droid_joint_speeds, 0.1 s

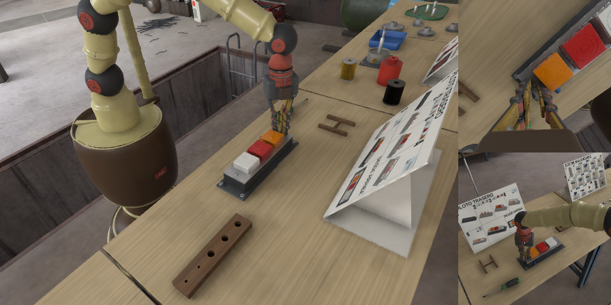R joints -19 17 25 80 0 57 60, 621 210 65, 1 0 -100, -65 -76 -1, 13. Torso joints 73. Base. Camera 1005 -461 628, -51 56 -65, 78 62 -8

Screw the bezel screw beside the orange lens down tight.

[-0.01, 0.05, -0.02, -0.04, -0.06, 0.07, -1.70, 0.95, 0.000, 0.000, 0.000, 0.00]
